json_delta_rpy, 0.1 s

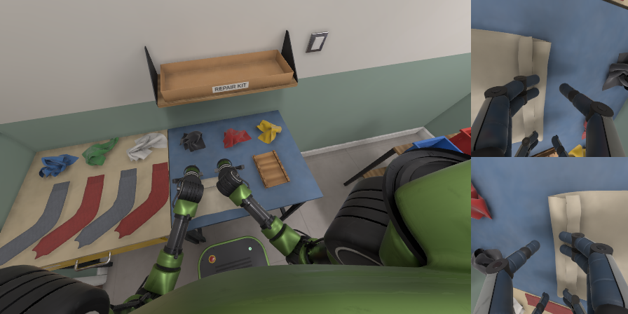R 483 -52 839, 34 0 -94, -94 1 -34, 30, tips 0 -24 146, 12 23 147, -12 23 147. L 482 88 840, 33 0 -94, 94 -1 33, 31, tips 0 24 146, 12 -24 146, -12 -23 146. Base. Camera 99 -16 1604, 51 -12 -85, -23 -97 0

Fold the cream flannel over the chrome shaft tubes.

{"right": {"position": {"x": 0.9, "y": -0.3, "z": -2.9}}, "left": {"position": {"x": 0.6, "y": 0.1, "z": -2.7}}}
